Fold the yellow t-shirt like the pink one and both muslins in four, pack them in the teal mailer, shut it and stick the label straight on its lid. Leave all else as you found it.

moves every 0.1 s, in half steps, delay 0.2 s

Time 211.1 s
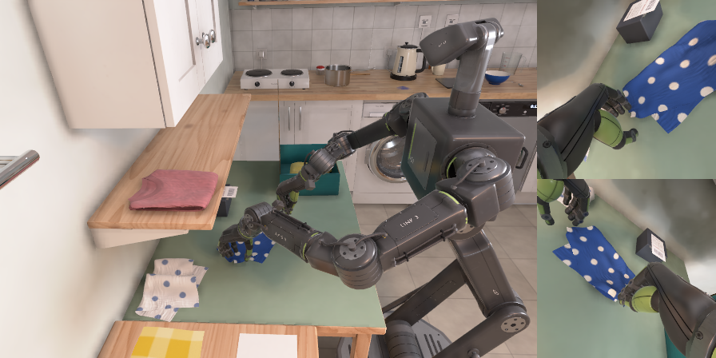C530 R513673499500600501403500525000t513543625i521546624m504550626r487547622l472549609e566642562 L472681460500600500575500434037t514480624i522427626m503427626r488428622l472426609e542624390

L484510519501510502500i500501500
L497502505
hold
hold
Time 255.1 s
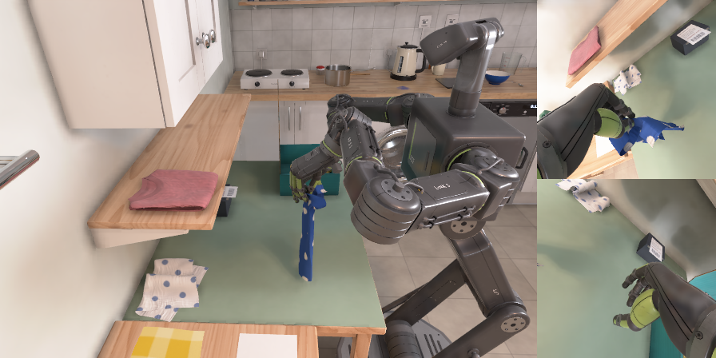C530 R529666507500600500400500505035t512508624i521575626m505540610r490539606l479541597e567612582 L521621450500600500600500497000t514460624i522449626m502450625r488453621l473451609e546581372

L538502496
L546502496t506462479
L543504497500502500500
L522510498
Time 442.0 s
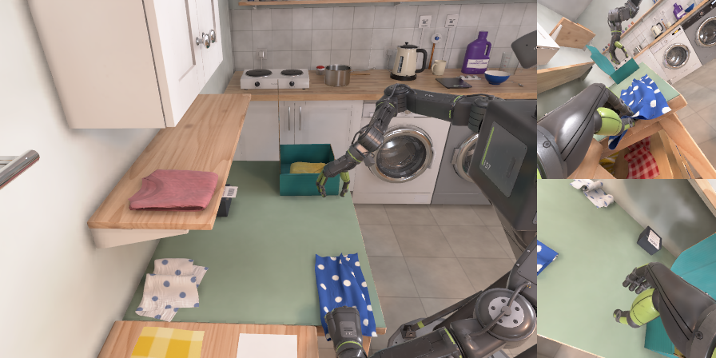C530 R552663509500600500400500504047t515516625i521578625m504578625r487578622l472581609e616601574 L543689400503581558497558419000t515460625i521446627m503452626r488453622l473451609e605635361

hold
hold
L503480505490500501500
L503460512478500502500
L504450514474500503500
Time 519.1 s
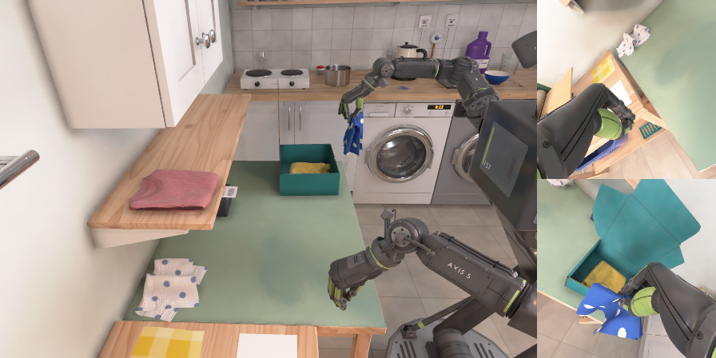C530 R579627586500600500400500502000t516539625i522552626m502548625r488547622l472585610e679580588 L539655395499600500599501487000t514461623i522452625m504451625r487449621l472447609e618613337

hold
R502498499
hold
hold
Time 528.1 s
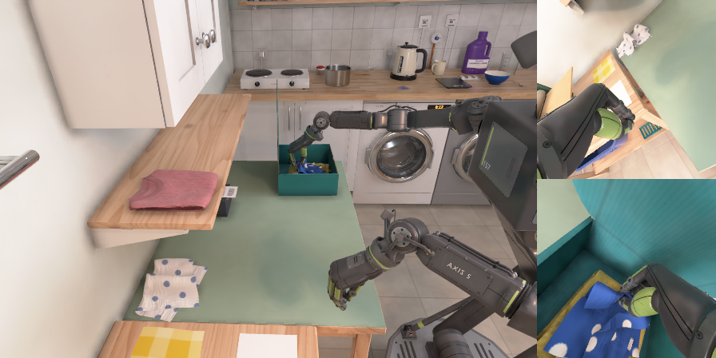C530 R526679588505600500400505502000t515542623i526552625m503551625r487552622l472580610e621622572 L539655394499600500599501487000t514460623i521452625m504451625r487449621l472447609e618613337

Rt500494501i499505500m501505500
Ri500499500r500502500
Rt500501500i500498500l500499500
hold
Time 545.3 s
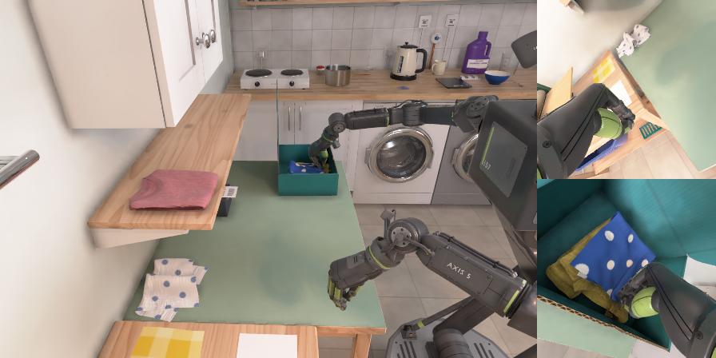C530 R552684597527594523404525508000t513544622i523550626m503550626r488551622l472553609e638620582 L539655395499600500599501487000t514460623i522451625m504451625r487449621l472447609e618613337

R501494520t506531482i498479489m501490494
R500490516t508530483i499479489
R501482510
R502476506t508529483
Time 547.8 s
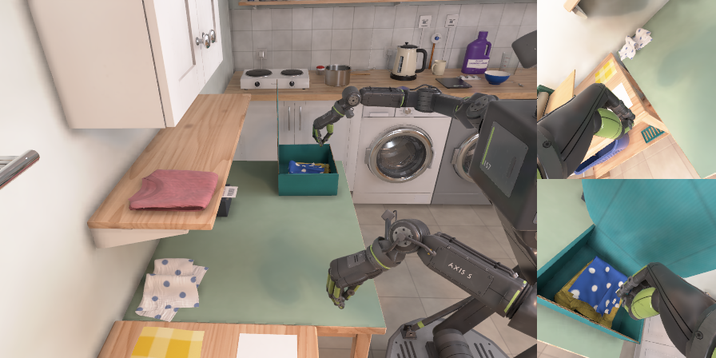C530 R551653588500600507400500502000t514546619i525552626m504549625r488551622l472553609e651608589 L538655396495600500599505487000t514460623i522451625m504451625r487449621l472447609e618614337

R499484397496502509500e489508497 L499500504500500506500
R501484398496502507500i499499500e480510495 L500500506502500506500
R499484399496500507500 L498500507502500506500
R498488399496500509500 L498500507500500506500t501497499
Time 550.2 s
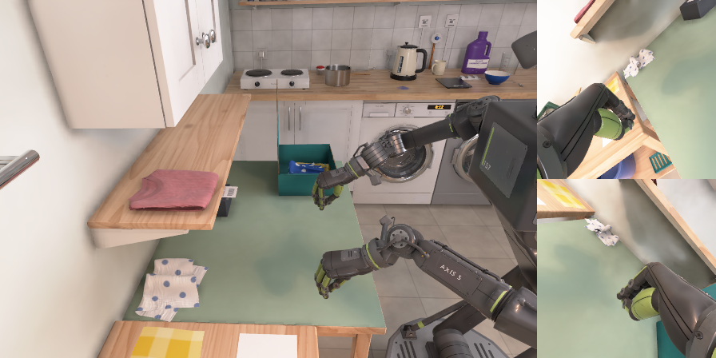C530 R539658484474597501404475490000t512544620i523547625m503550626r488551622l472553609e611638552 L531658404474597501595525483000t514460623i521451625m504451625r487449621l472447609e616620340

hold
hold
B502500500
B510500500
B521500500
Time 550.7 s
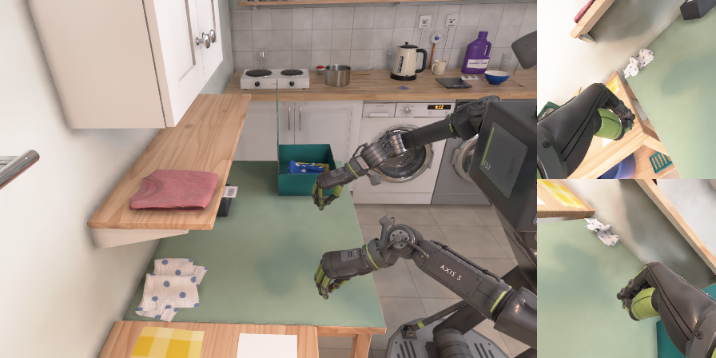C530 R539658484474597501404475490000t512544620i523547625m503550626r488551622l472553609e611638552 L531658404474597501595525483000t514460623i521451625m504451625r487449621l472447609e616620340

Rm500499499 B531500500
Ri500501500 B539500500
B546500500
B550500500
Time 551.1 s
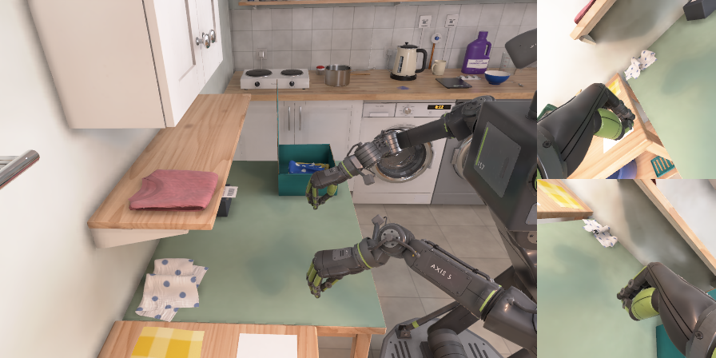C530 R532657484474597501404474490000t512544620i523547625m503550626r488551622l472553609e603638552 L524657404474597501595526483000t514460623i521451625m504451625r487449621l472447609e608620341

B552500499
B551500499
B548500500
B543500500
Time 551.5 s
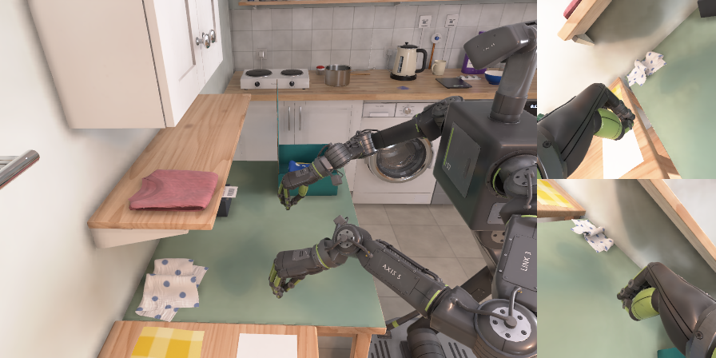C530 R509658486474597501404475490000t512544620i523547625m503550625r488551622l472553609e582638553 L501658406475597501595525482000t514460623i521451625m504451625r487449621l472447609e587620342

B535500500
B527500500
B517500500
hold
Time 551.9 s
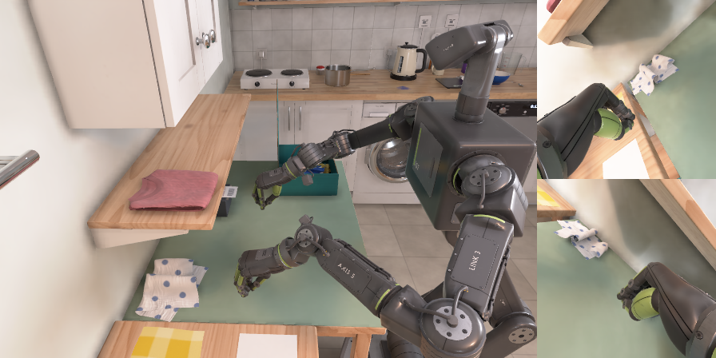C530 R490658487475597501404475490000t512544620i523547625m503550625r488551622l472553609e564638554 L482658407475597501595525482000t514460623i521451625m504451625r487449621l472447609e569620342

hold
L503496505 B500500500
L485508521501500504500
L463522539502498508500
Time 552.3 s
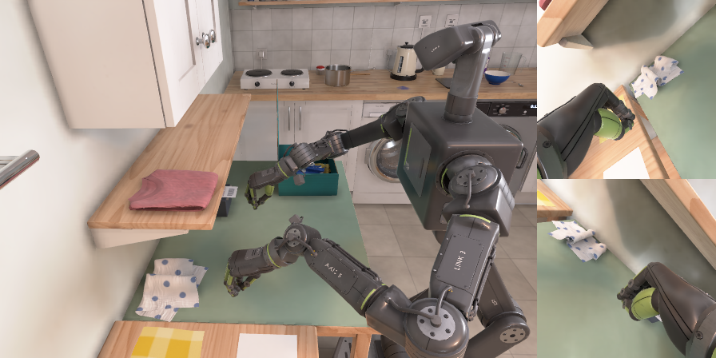C530 R487658487474597501404475490000t512544620i523547625m503550625r488551622l472553609e559638555 L479658407474597501595525482000t514460623i521451625m504451625r487449621l472447609e564620342

Rt499499500 L457528549505498511500
L461524548506498513500
L467522546503498512500
L467520546503498512500
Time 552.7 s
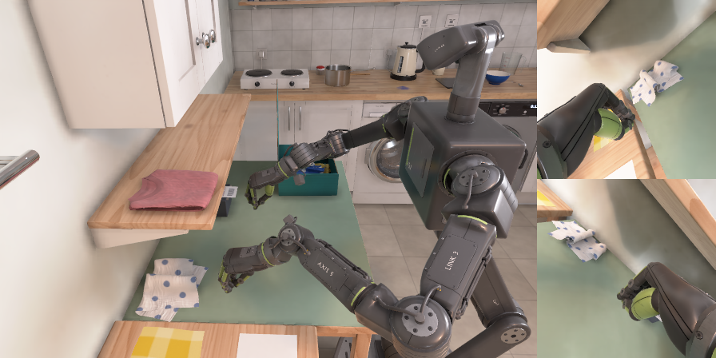C530 R486658487475597501404475490000t512544620i523547625m503550625r488551622l472553609e559638555 L472662414470595503594530484000t514460623i521451625m504451625r487449621l472447609e559625349

L465522547503498512500
L463524545505498511500
L456522543502500508500
L452520538502500506500e470510552
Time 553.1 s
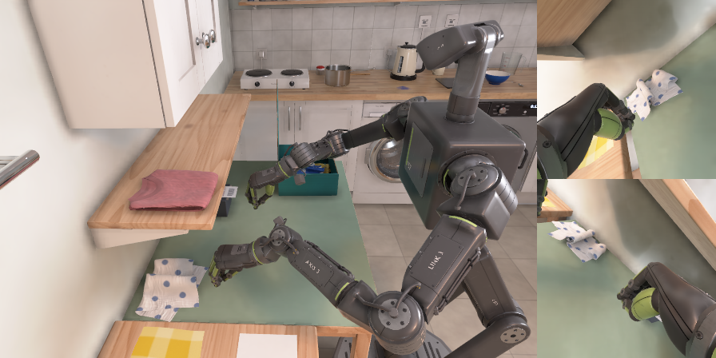C530 R487658487474597501404474490000t512543620i523547624m503550625r488551622l472553609e559638555 L464667424462592505591538486000t514460623i521451625m504451625r487449621l472447609e554633358

L452518536502500506500
L454518535
L454518537499500504500
L454518535499500504500
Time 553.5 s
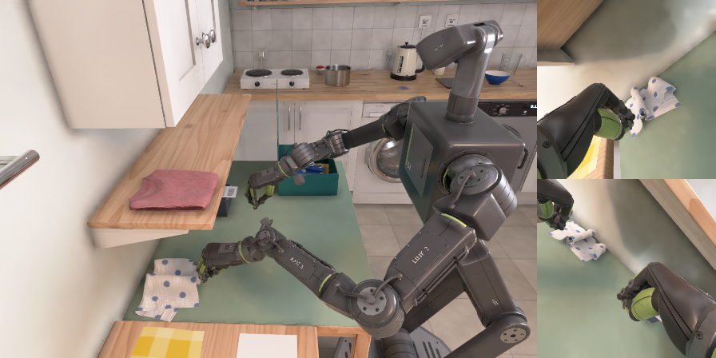C530 R486658487474597501404475490000t512543620i523547624m503550625r488551622l472553609e559638555 L453672432458590506590543487000t514460623i521451625m504451625r487449621l472447609e548636370

L453520533501500504500
L458526530501500504500
Ri500501501 L468540521
L478546510
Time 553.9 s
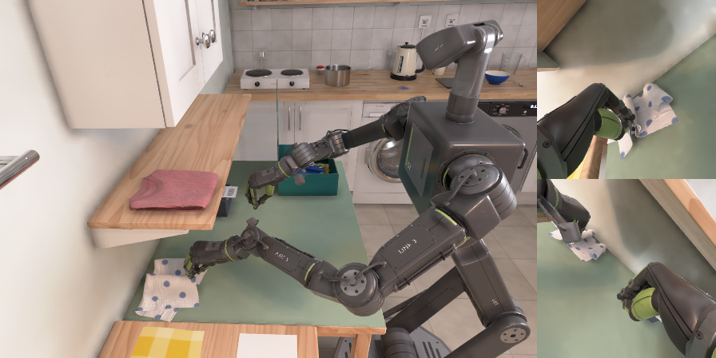C530 R486658487474597501404475490000t512543620i523547624m503550625r488551622l472553609e559638555 L442677440456590506589544487000t514460623i521451625m504451625r487449621l472447609e543637383

L488532501i500499500m500501500r500504500l500503500
Ri499499500 Lt502483494i499506497m500505498l500504500
Lt505470486i498514493m500509496
Lt506464480i498517490m501510494
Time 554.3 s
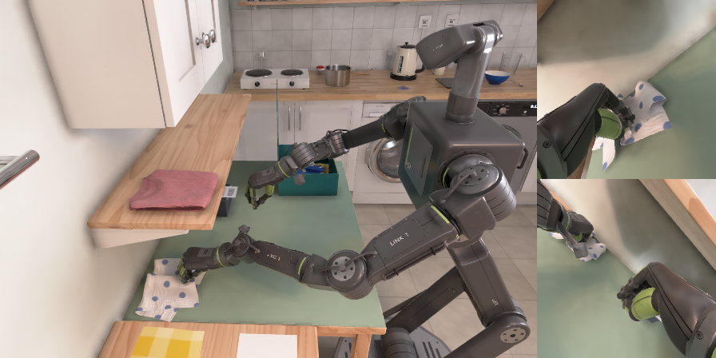C530 R486658487474597501404475490000t512544620i523549625m503550625r488551622l472553609e559638555 L436686443455589507588545487000t514460623i521452625m504451625r487450621l472448609e542639393

L504498499t507466481
Li498517491m503509495
hold
Lt507471483i498520490
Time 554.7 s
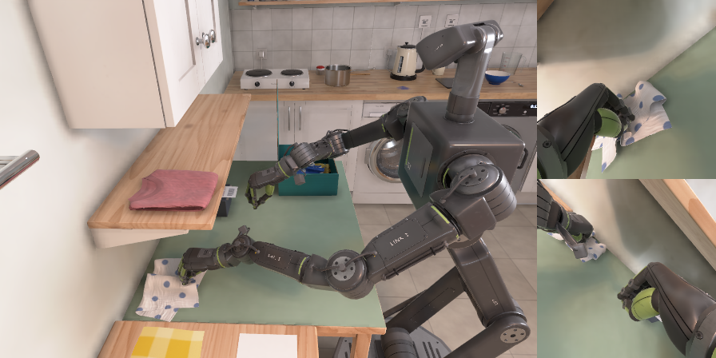C530 R487658487474597501404475490000t512543620i522548625m503550625r488551622l472553609e559638555 L436686443455589507588545487000t512453621i521452625m502452625r487453621l472451609e542639393

L502500499m501511494
L502504499
L502510499m498512493
L502510499t505470482
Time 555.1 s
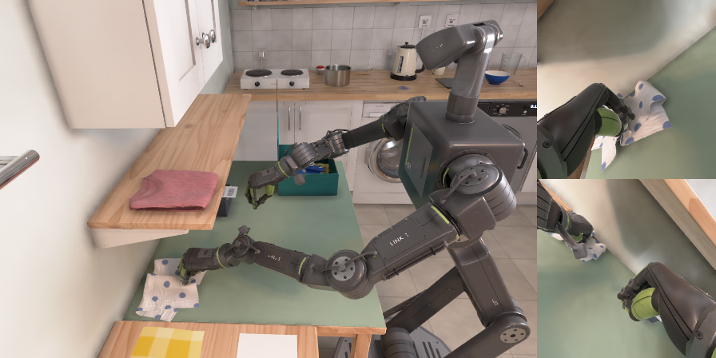C530 R486658487474597501404475490000t512543620i522548625m503550625r488551622l472553609e559638555 L436686443455589506588545487000t514452621i521450625m507450626r487453621l472451609e542639394

L502508501
hold
hold
hold
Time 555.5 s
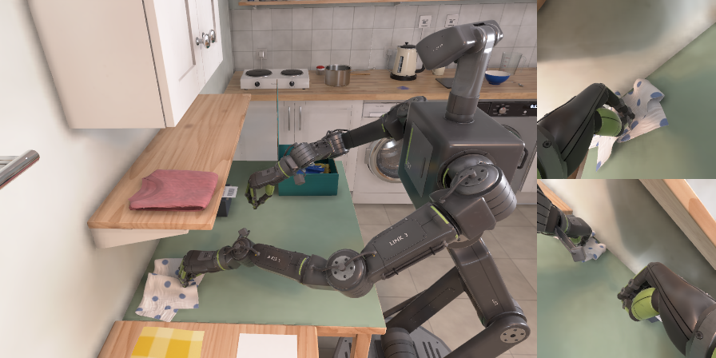C530 R486658487474597501404475490000t512543620i522548625m503550625r488551622l472553609e559638555 L436688443455589506588545487000t515453622i521449626m509449626r487453621l472451609e542640395

hold
hold
Rt498500501 L501496498
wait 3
Rt499499500
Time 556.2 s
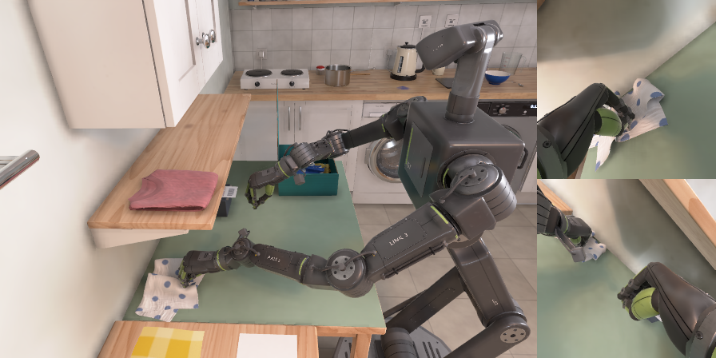C530 R486658487474597501404475490000t511544620i522548625m503551625r488551622l472553609e559638555 L436688443455589506588545487000t515452622i521449626m508449626r487453621l472451609e542640395

L502500499
hold
L502500499
L499502498
hold
L501500498
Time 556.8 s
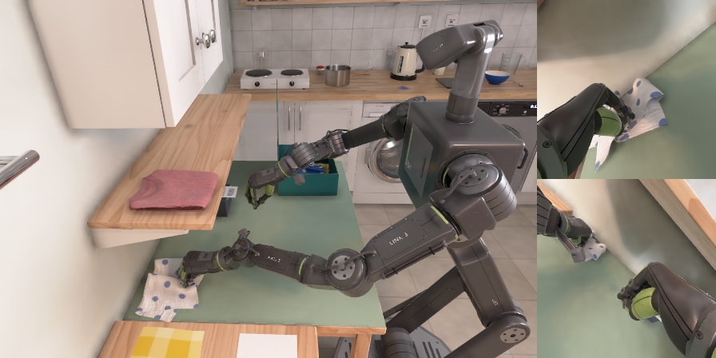C530 R486658487474597501404475490000t511544620i522548625m503551625r488551622l472553609e559638555 L436689443455589506588545487000t514452622i521449626m508449626r487453621l472451609e542640395

L502500499
L502502499
hold
hold
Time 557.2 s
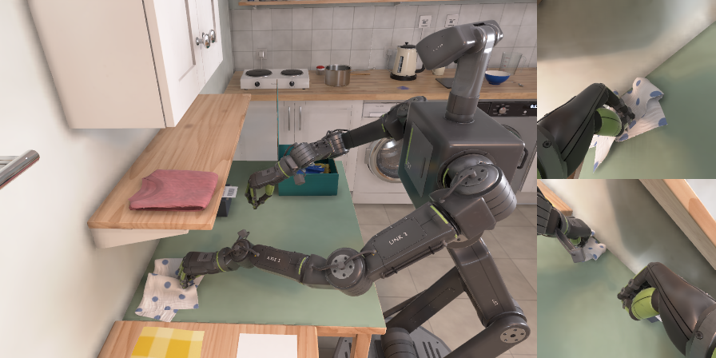C530 R486658487474597501404475490000t511544620i522548625m503551625r488551622l472553609e559638555 L435689443455589506588545487000t514452622i521449626m508449626r487453621l472451609e542640396

hold
L510500499
L524502504
L535504505
Rm500499500 L537508507
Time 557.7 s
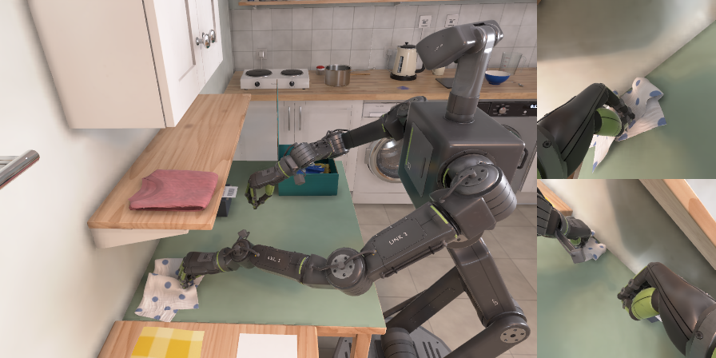C530 R486658487474597501404475490000t511544620i522548625m503551625r488551622l472553609e559638555 L436690443455589506588545487000t514452622i521449626m508449626r487453621l472451609e542640396

L537512507
L539514508
L539516508
L539518506
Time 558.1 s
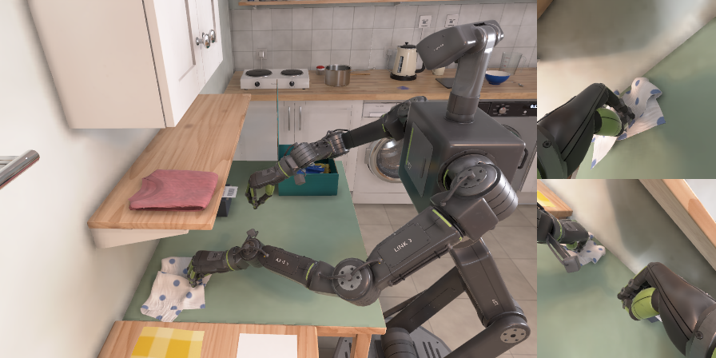C530 R487658487474597501404475490000t511543620i522548625m503551626r488551622l472553609e559638555 L443690445454589506588546487000t514452621i521449626m508448626r487453621l472451609e546644392

L541520506
L543522507
L543524507
Rm501499499 L543524507
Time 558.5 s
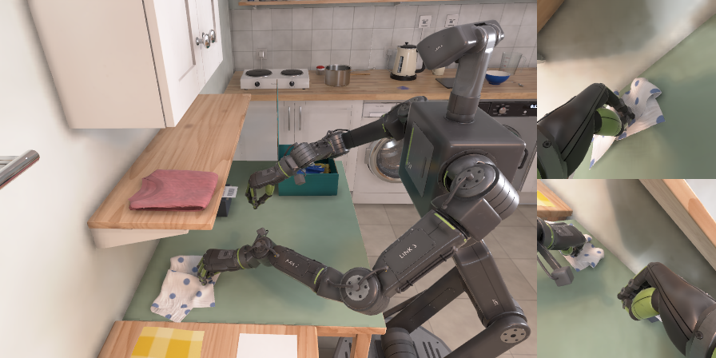C530 R487658487474597501404475490000t511543620i522548625m503551626r488551622l472553609e559638555 L450690447454588507587547487000t514451621i521449626m508447627r487453621l472451609e550648388

L545526506
L545526506
L545528504t506472483
L545528504
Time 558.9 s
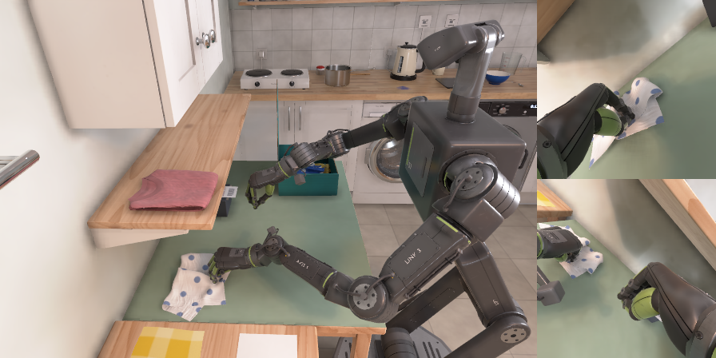C530 R487658487474597501404475490000t511543620i522548625m504551626r488551622l472553609e559638555 L457690448453588507587547487000t514451621i521449626m508447627r487452622l472451609e554651386

L538528504
L525528501
hold
hold
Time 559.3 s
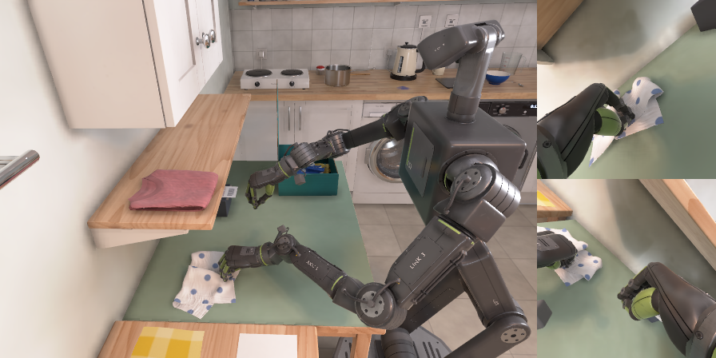C530 R487658487474597501404474490000t511543620i522548625m504551626r488551622l472553609e559638555 L464690450453588507587548487000t514451621i521449626m509447627r487452622l472451609e557654384

L502500499500500500500
L508510498499500498500
L514520498501500496500
L518520497500500494500
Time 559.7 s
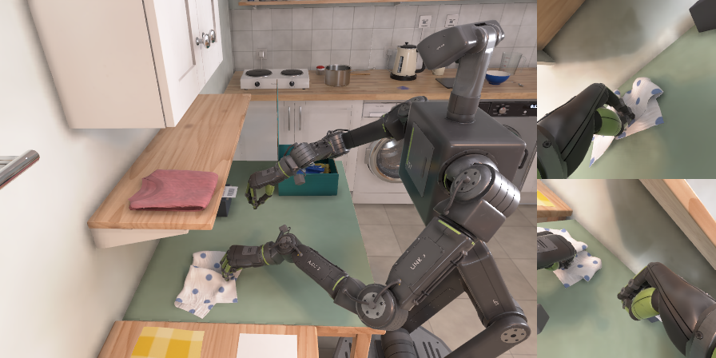C530 R486658487474597501404475490000t511543620i522548625m504551626r488551622l472553609e559638555 L465690450452588506587548487000t514451621i521449626m508447627r487452622l472451609e558654383

L518518497
hold
Rt499499500
hold
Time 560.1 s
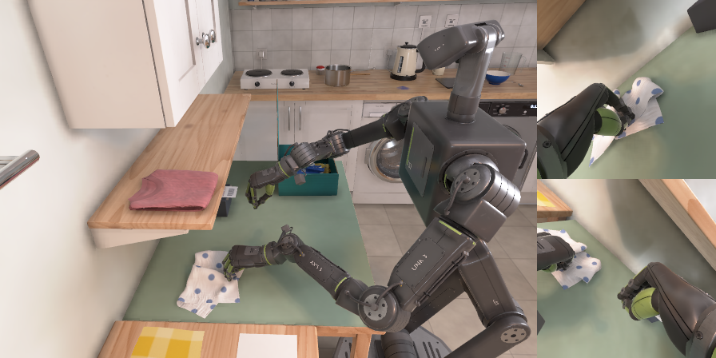C530 R487658487474597501404474490000t511543620i522548625m504551626r488551622l472553609e559638555 L467690450453588507587547487000t514451621i521449626m509447627r487452622l472451609e559654383

hold
Rm500499500 L510514497
L512508497
L514506496
L512504497
hold
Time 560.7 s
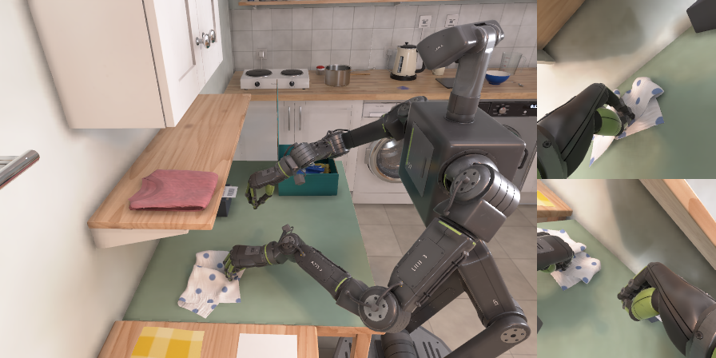C530 R486658487474597501404475490000t511543620i522548625m504551626r488551622l472553609e559638555 L468690450454588507587547487000t514451621i521449626m509447627r487452622l472451609e559655382

Rt499500500 L506504498
hold
Rm500499499
hold
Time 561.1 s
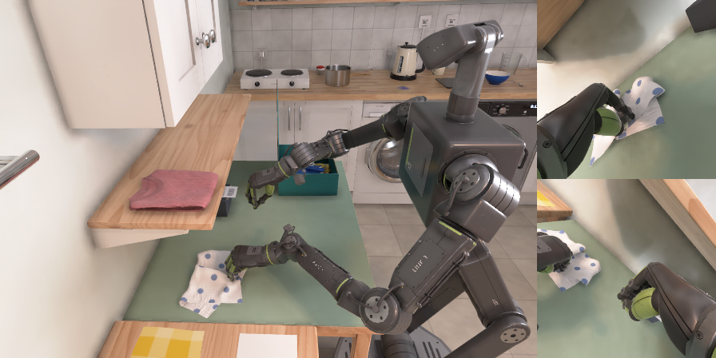C530 R487658487474597501404475490000t511543620i522548625m504551626r488551622l472553609e559638555 L469690450454589507588546487000t514451621i521449626m508447627r487453622l472451609e560655382

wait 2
B497500500
B494500500
B492500500
B492500500
B491500500
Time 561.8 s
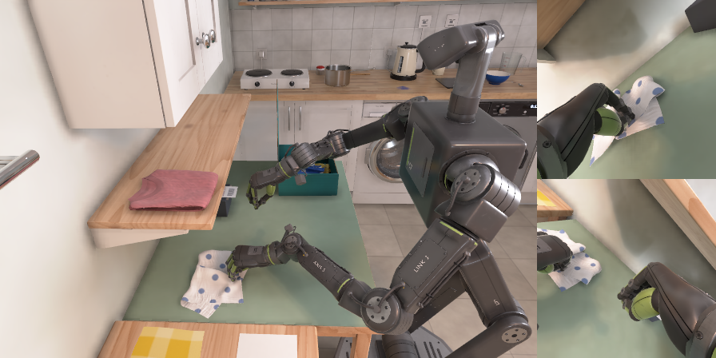C530 R488658487474597501404475490000t511543620i522548625m504551626r488551622l472553609e560638555 L470690450454589507588546487000t514451621i521449626m508447627r487453622l472451609e561655381

B492500500
B494500500
hold
hold
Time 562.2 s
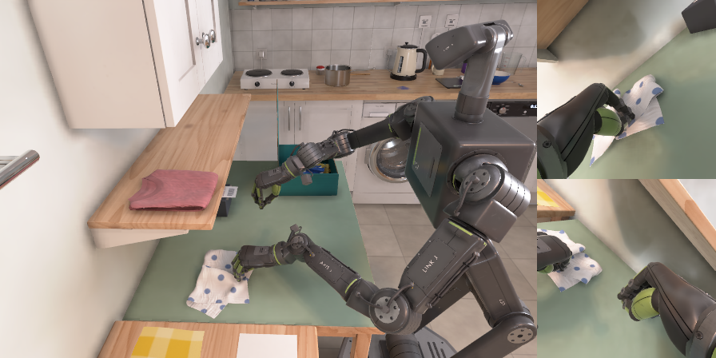C530 R492658487474597501404474490000t511543620i522548625m504551626r488551622l472553609e564638554 L474690449454589507588546487000t514451621i521449626m508447627r487453622l472451609e564655381

hold
hold
hold
L502498499500500500500
